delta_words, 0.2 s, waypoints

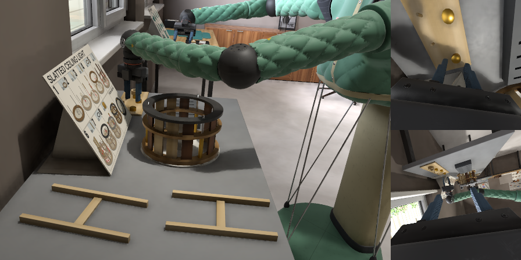R -43 286 1741, -8 42 -90, 100 -1 -10, 66. L -208 436 1250, 0 100 -1, 89 -1 -46, 38. Camera 1259, 3 41 91, 100 -8 0

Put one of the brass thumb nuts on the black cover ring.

R right 0 L down 19 near 1
